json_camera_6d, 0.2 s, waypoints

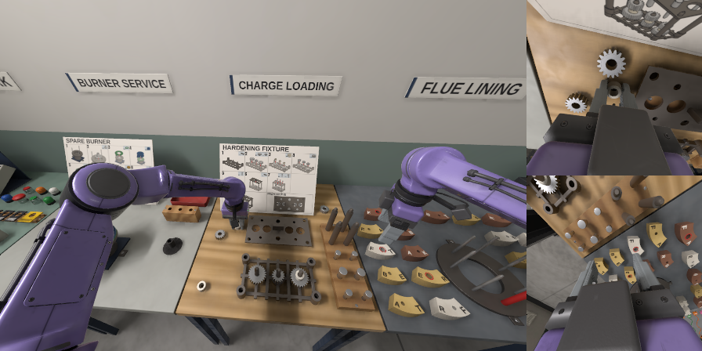R 336 144 482, 0 78 63, 45 -56 70, 66. L -105 206 727, 0 77 63, 100 4 -4, 26. Base. Camera 1483, 0 -78 -63
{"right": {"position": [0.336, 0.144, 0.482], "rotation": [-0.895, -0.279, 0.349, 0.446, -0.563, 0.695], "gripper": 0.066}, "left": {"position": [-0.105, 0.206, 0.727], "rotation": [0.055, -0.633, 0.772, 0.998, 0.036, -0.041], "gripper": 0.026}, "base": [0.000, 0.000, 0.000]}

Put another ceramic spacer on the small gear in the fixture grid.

{"right": {"position": [0.336, 0.144, 0.482], "rotation": [-0.895, -0.279, 0.349, 0.446, -0.563, 0.695], "gripper": 0.066}, "left": {"position": [-0.101, 0.200, 0.716], "rotation": [0.055, -0.633, 0.772, 0.998, 0.037, -0.041], "gripper": 0.000}, "base": [0.000, 0.000, 0.001]}
